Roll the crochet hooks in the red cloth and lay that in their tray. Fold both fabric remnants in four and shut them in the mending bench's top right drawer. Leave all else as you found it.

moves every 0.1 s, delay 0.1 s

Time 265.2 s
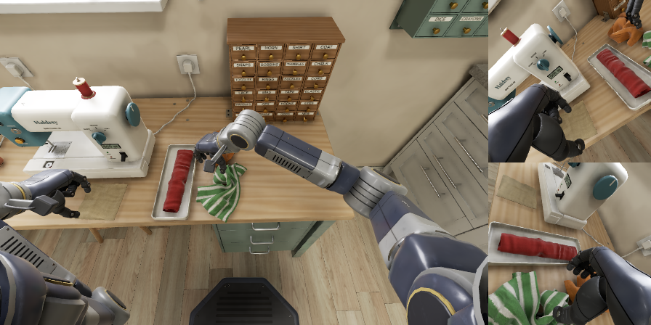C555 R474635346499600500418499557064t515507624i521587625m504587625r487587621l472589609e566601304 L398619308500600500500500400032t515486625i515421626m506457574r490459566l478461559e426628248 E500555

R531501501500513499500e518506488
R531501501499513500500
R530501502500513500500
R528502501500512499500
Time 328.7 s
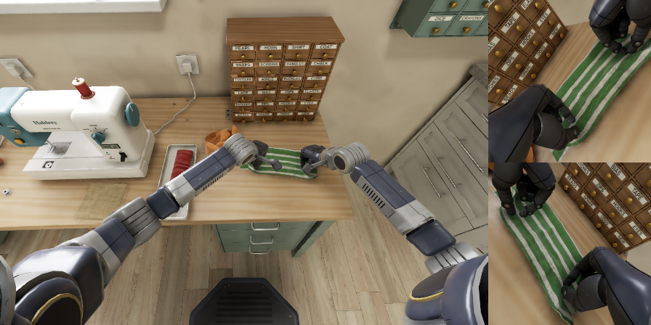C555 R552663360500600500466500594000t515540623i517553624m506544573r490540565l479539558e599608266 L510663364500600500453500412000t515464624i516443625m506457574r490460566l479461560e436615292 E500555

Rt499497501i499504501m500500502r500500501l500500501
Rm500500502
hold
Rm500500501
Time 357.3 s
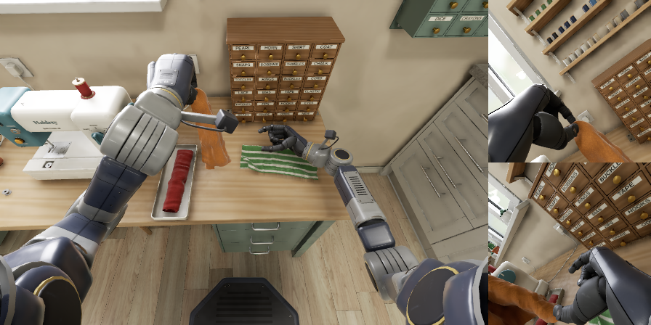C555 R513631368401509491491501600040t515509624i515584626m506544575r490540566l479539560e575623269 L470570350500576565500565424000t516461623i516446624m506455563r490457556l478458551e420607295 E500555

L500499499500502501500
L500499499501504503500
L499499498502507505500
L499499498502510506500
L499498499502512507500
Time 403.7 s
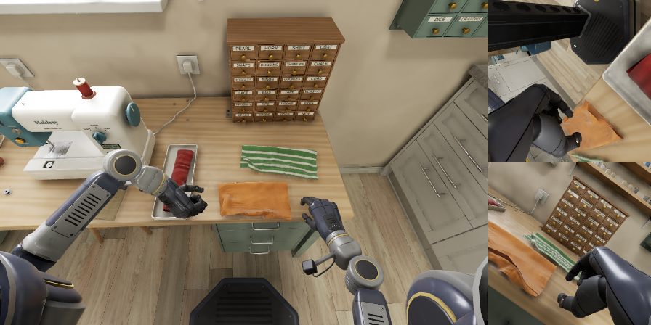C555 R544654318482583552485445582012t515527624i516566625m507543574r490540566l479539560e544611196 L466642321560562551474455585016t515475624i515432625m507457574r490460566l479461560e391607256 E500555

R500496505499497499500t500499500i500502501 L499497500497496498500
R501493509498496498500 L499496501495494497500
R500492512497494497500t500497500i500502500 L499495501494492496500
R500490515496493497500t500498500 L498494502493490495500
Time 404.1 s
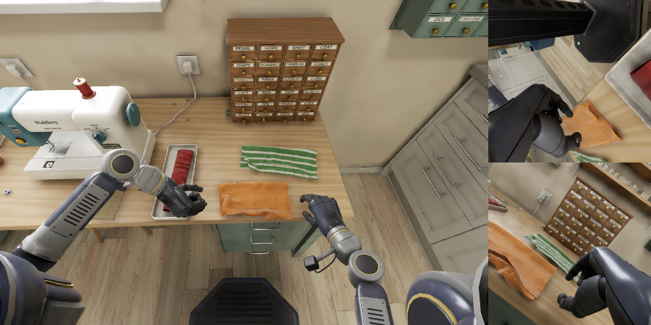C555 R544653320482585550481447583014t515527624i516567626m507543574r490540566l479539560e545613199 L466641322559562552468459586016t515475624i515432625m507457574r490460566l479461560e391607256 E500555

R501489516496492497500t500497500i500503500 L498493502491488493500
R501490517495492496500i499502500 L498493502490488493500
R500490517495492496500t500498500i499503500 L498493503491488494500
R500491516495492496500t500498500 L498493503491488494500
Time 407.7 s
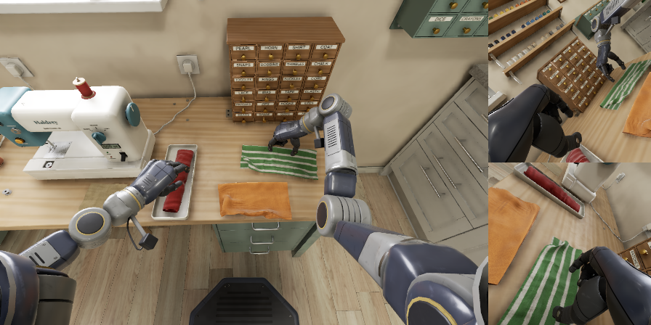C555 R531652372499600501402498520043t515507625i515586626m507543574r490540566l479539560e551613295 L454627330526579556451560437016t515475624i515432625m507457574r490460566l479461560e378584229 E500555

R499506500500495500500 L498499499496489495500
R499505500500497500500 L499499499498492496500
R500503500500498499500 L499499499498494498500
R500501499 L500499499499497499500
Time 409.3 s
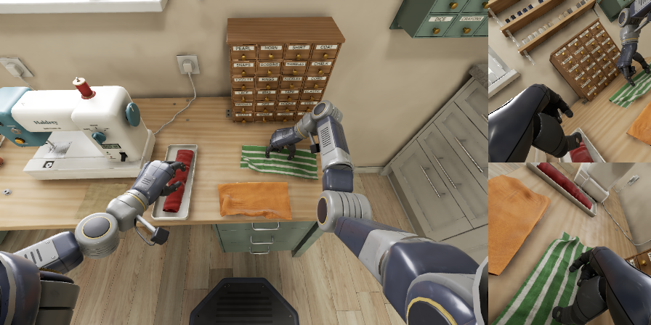C555 R530661372500600500401500512043t515507625i515587626m507543574r490540566l479539560e551611297 L453627330522581554469559425016t515475624i515432625m507457574r490460566l479461560e374579236 E500555

R501503499
L500499499
R500500499
hold
hold
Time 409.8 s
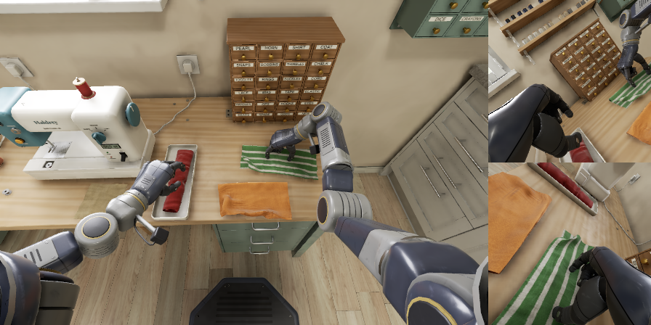C555 R530662372500600500401500512043t515507625i515587626m507543574r490540566l479539560e552611297 L453627330522581554469559425016t515475624i515432625m507457574r490460566l479461560e374578236 E500555

hold
R501501499
R501502499
R501503499
R500503499
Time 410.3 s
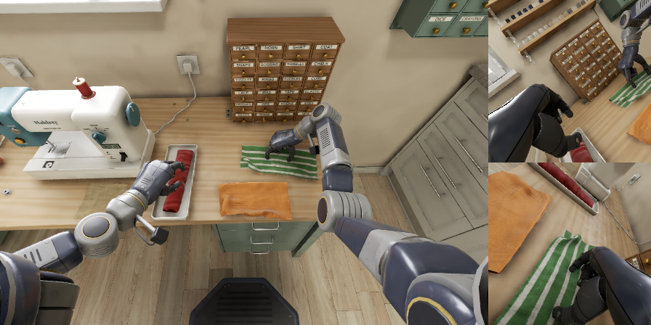C555 R530663372500600500401500512043t515507625i515587626m507543574r490540566l479539560e552611297 L453627330522581554469559425016t515475624i515432625m507457574r490460566l479461560e374578236 E500555

R500502499
R500503499t500503500i500498500
Rt500509500i501493500m500500497r500500498l500501498
Rt500514499i501488499r500500497l501500497
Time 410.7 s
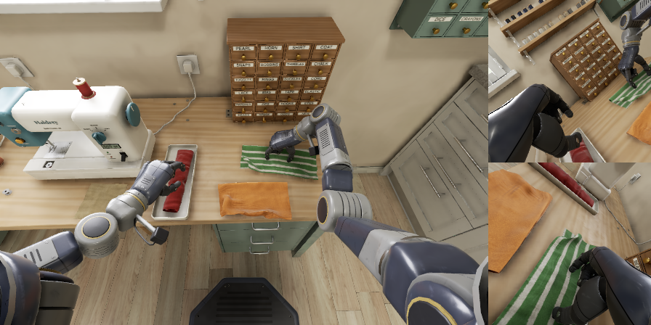C555 R530664373500600500401500512043t515507625i515586626m507543574r490540566l479539560e552611298 L453627330522581555469559425016t515475624i515432625m507457574r490460566l479461560e374578236 E500555

R501503498i501490499m500500497l501500497
Rt500509499i500493499m500500497r500500497l501501497
Rt500506500i500496500m500500497r500500497l501500498
Ri500498500m500500497l500500498
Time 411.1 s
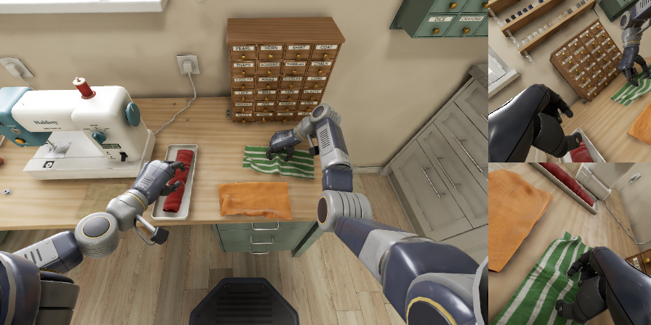C555 R530664373500600500401500512027t515518624i516576625m507543570r490540562l479540556e552611297 L453627330522581554469559425016t515475624i515432625m507457574r490460566l479461560e374578236 E500555

Rt501503500r500501498l500501498
Rr500501500l500501500
Rm500500501r500501501l500500501
Rt500501500m500500502r500500502l500499502
Rm500500503r500500502l500499502
Ri499501500r500500502
Rm500500502r500500502l501500502
Rt500498501i500503501m500500502
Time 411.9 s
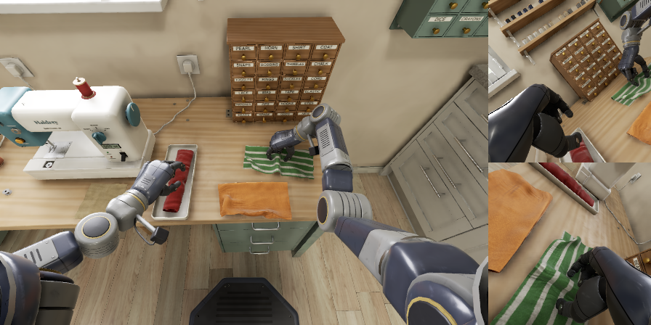C555 R530664373500600500401500512025t515519624i515575625m507543571r490541563l479539557e552611297 L453627330522581555469559425016t515475624i515432625m507457574r490460566l479461560e374578236 E500555

Rt500492501i500508501m500500503r500500502l500500502
Rt500489500i500511500r500500502l500500502
Rt500488500i500510500
Rt500489500i500508500r500499501
Rt500491500i500505500
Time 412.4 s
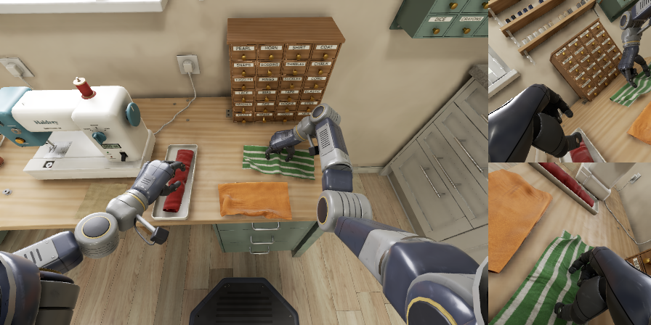C555 R530664373500600500401500512038t515511624i515585625m507543574r490541565l479539559e552611298 L453627330522581555469559425016t515475624i515432625m507457574r490460566l479461560e375578236 E500555

Rt501494500
R501504498t501500500i500499500
Rt501509500i501493500l500500499
Rt501517500i501485500m500500497r500500497l500500497
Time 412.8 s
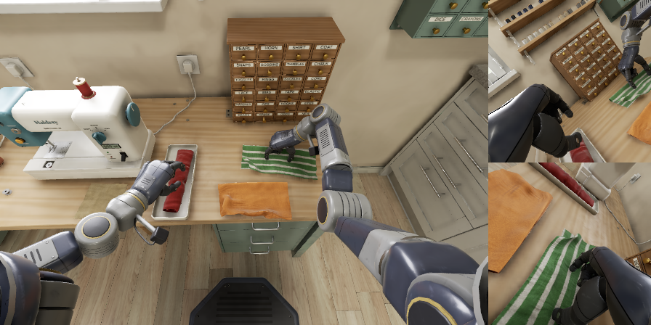C555 R530664373500600500401500512046t515505624i515588625m507543574r490540566l479539559e552611297 L453627330522581555469559425016t515475624i515432625m507457574r490460566l479461560e374578236 E500555

Rt502524498i502480499l501500497
Rt501523497i501481498m500500497r500500497
Rm500500497r500500497l501501498
Rt500507499m500500497l500500498
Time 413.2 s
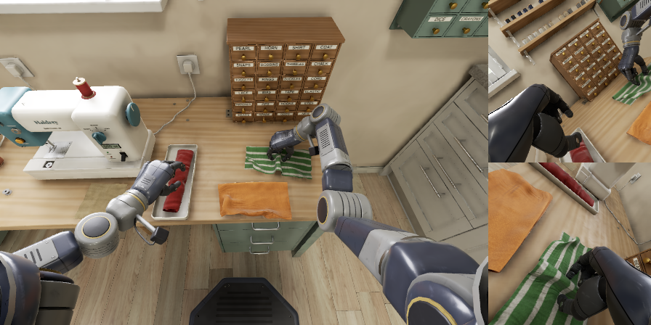C555 R530664373500600500401500512013t516528622i516567624m507543570r490540563l479539556e552611298 L453627330522581554469559425016t515475624i515432625m507457574r490460566l479461560e374578236 E500555

R501502498t500498501i500502500m500500499r500500499l500500499
Rt499488502i499510501m500500502r500500502l500500502
Rt500482502i499515501m500500506r500501504l500498503
Rt500482502i499514502
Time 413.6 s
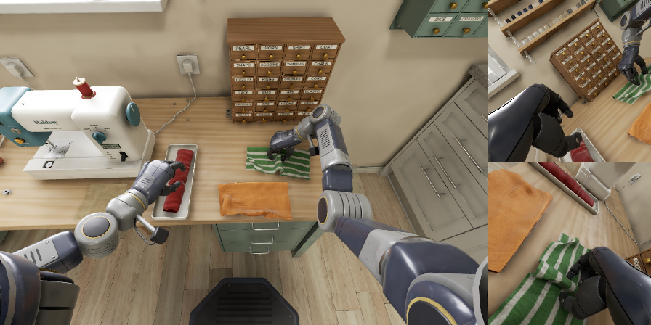C555 R530664373500600500401500512015t515527623i516570624m507543570r490540562l479540556e552611297 L453627330522581555469559425016t515475624i515432625m507457574r490460566l479461560e374578236 E500555

Rt500484501i500511501r500500502l500500502
Rt500487501i500507501r500500502
Ri500505500
Rt500499500i500499500l500500501
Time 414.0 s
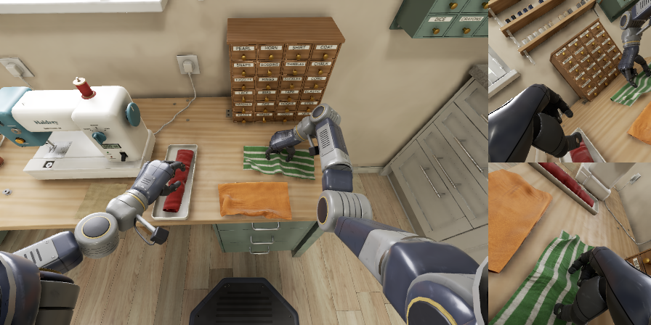C555 R530663373500600500401500512038t515510624i515583626m507543574r490540566l479539559e552611298 L453627330522581555469559425016t515475624i515432625m507457574r490460566l479461560e375578236 E500555

Rt500511500i500494500m500500499r500500499
Rt501519498i501486499m500500497r500500497l500500498
Rt502526496i502479497l501500497
Rt502523496i502481497m500500497r500500497l501501497
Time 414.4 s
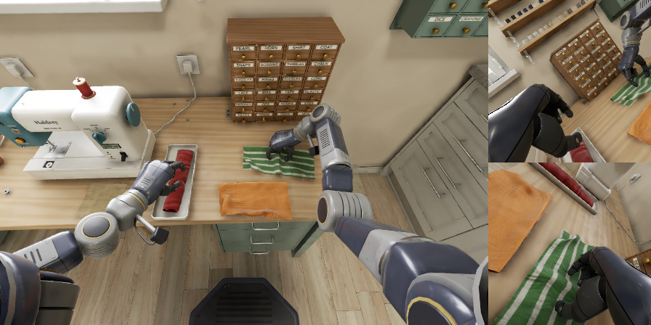C555 R530664373500600500401500512024t515520624i515575625m507543572r491540564l478539558e552611298 L453627330522581555469559425016t515475624i515432625m507457574r490460566l479461560e375578236 E500555

Rt501513498i501490498m500500497r500500497l501501497
Rt500503500i500498500m500500497
Rt499498502i499502501m500500497r499500497l500500498
R501502499t499497502i499503502m500500497r499500497l500500498
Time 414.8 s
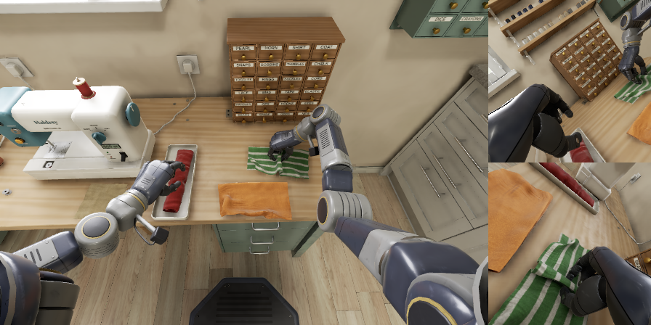C555 R530664372500600500401500512001t517536621i517562623m507543569r491540561l479540555e552611297 L453627330522581554469559425016t515475624i515432625m507457574r490460566l479461560e374578236 E500555

R501503499t499496502m500500497r500501498l500501498
Rt499497501m500501499l500501500
Rm500500501r500501501l500500501
Rt499497502i499503501m500500502
Rt499493502i499505501r500500502l501499502
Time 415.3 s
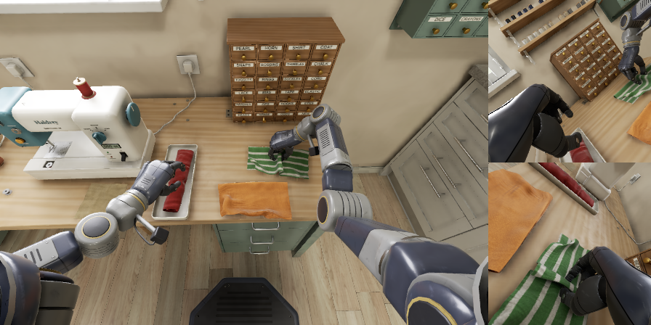C555 R530664373500600500401500512002t516536623i516562624m507544567r490541559l478540554e552611298 L453627330522581555469559425016t515475624i515432625m507457574r490460566l479461560e375578236 E500555

Rt499487502i499509501m499501504r500500503l501499504
R501505498t499483501i499511501m499500504r500500504l500499504
R501505498t499484501i499510501m500501504l500499504
Rt499486501i499509501m500500502r500500502l500500502
R501504498t499488501i499508501m500500502r500500502
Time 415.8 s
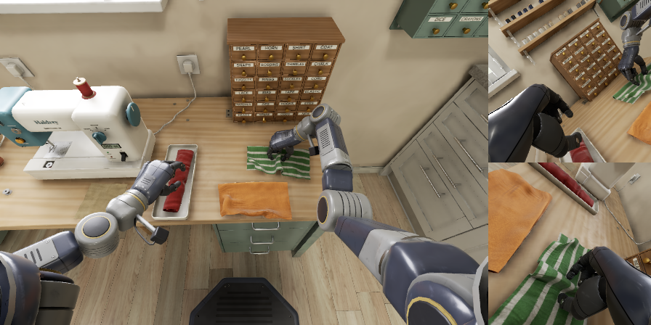C555 R530664373500600501401500512017t515525623i515570625m506544571r490541564l479539558e552611298 L453627330522581555469559425016t515475624i515432625m507457574r490460566l479461560e375578236 E500555

Ri500507500
Rt500495501i500503500m500500502r500499501
Rt500500501i500499500
Rt501510499i501490499m500500499r500499499l500500499
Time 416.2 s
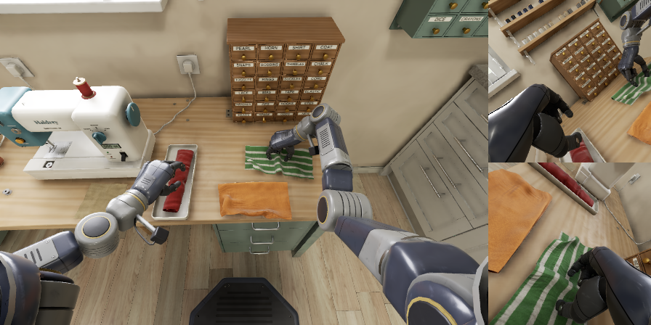C555 R530664373500600500401500512028t515517624i515577625m506544573r490541565l479539559e552611298 L453627330522581555469559425016t515475624i515432625m507457574r490460566l479461560e374578236 E500555

Rt501518497i502482497m500500497r500500497l500500497
R501504498t502522495i503480495l501500497
Rt502519496i502485496m500500497r500500497
Ri501491498m500500497r500500497l501501498
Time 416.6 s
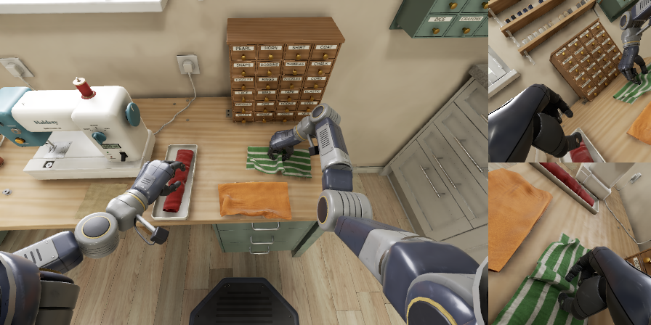C555 R530664373500600500401500512006t515532622i517560623m506544571r490540563l479539557e552611298 L453627330522581554469559425016t515475624i515432625m507457574r490460566l479461560e374578236 E500555

R500502498t500504500i499497500m500500497l500500498
Rt500500501i499500501m500500497r500500497l500500498
R501503498t500499501i499502501m500500497l500500498
Rt500497502i500503502m500500497r500501497l500501498
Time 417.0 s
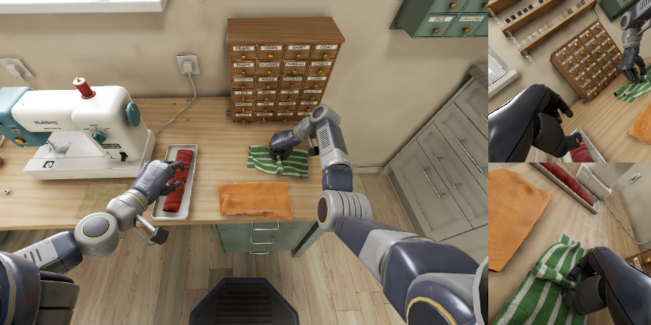C555 R530664373500600500401500512000t516538621i517555622m506544568r490540560l479539554e552611298 L453627330522581555469559425016t515475624i515432625m507457574r490460566l479461560e374578236 E500555

R501504498t499496502i499503502r499501499
Rt499495502i499503502m500500499l500501500
Rt499494502i499505502m500500502r500500502l500500501
Rt499491502i499508501m500498504l500499504
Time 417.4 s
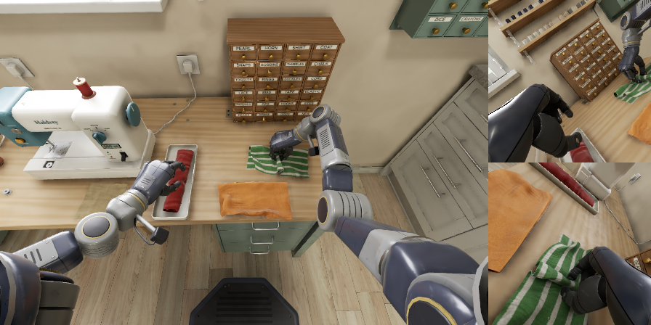C555 R530664373500600500401500512000t516538622i516557624m506544565r490541558l478541553e552611298 L453627330522581555469559425016t515475624i515432625m507457574r490460566l479461560e375578236 E500555

Rt500489502i499510501m500501506r500499506l500499503
R501504498t500488502i499510501m500500504r500499504l501498503
Rt500488502i499508502l501499503
Rt499489502i499506502m500500502r500500502
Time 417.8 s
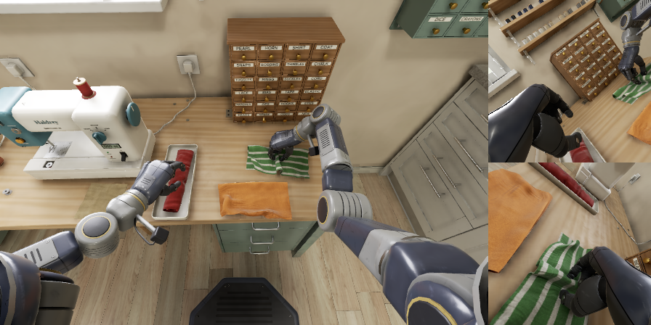C555 R530664373500600500401500512007t516532623i516565624m507544571r490540563l479539557e552611298 L453627331522581555469559425016t515475624i515432625m507457574r490460566l479461560e375578236 E500555

Rm500500502r500500502
R501505498t499492502m500500502l500500501
Rm500500502r500500501
hold
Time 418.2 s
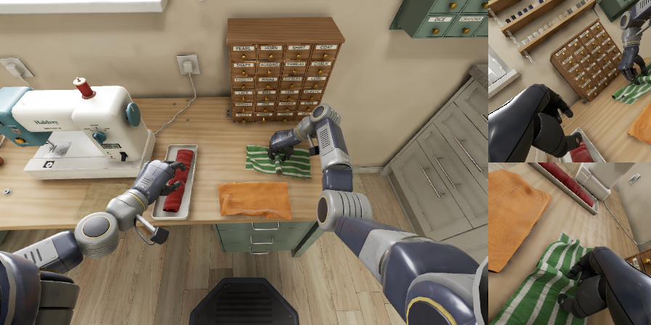C555 R530663373500600501401500512014t515527624i515567626m507543573r490540565l479538559e552611298 L453627331522581555469559425016t515475624i515432625m507457574r490460566l479461560e375578236 E500555

Rl500501501
Ri499502500
Rt500501501i500497500
R502504498t500507498i501491498l500500499
Rt501515496i502483496m500500497r500500497l501500497
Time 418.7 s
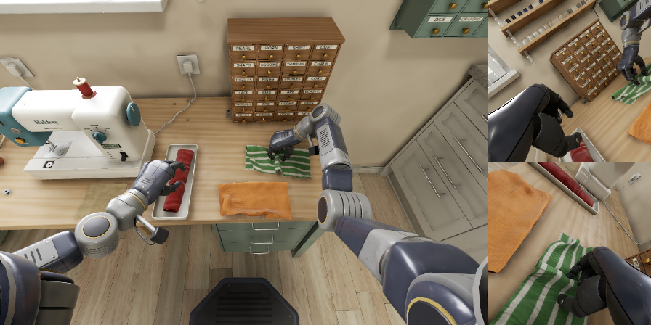C555 R530663373500600500401500512013t515527625i515567626m507544574r490540566l479539560e552611298 L453627331522581555469559425016t515475624i515432625m507457574r490460566l479461560e375578236 E500555

R501503498t502521493i503480493
Rt502516495m500500497r500500497l501501497
Rt501512496m500500497r500500497l501500498
R500501498i502490496m500500497r500500497l500500498
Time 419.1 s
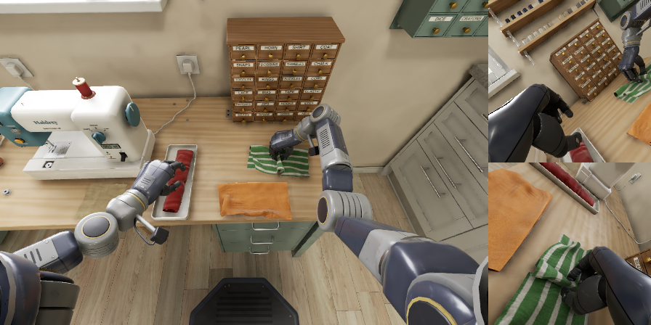C555 R530664372500600500401500512000t516538622i517554623m507544571r490540562l479540556e552611297 L453627330522581554469559425016t515475624i515432625m507457574r490460566l479461560e374578236 E500555

Rt501512496m500500497r500500497l500500498
R500502499i502489496m500500497r500500497l500500498
Rm500500497l500501498
Rt501510497i501490497m500500497r500501498l500501498
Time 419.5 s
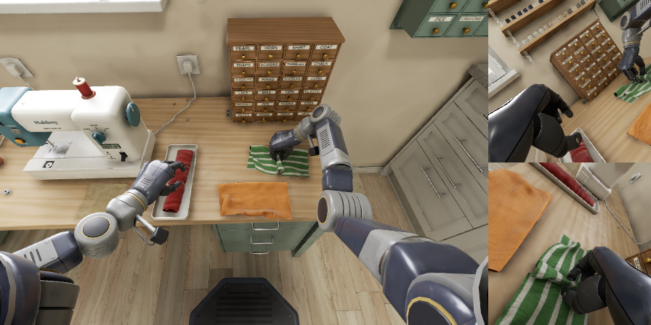C555 R530664373500600500401500512000t516539622i517554623m507544567r491540559l479540554e552611297 L453627330522581555469559425016t515475624i515432625m507457574r490460566l479461560e374578236 E500555

Rt501509497i501491497m500500497l500501498
R500503498t501511497i502490496m500501498
Rt501514496i502487495r499501499l500501499
R501503499t501515495
Rr499501499
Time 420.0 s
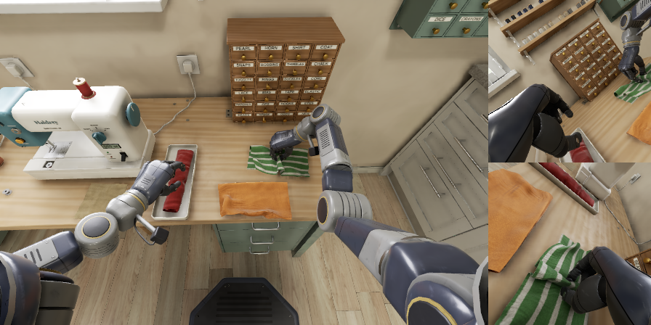C555 R530664373500600500401500512000t515539623i516554624m507545563r490541557l478542551e552611298 L453627330522581555469559425016t515475624i515432625m507457574r490460566l479461560e374578236 E500555

R500503499t502515494i503485494m500500499r500502499
hold
R501502499
Rt501516494
R501503498
hold
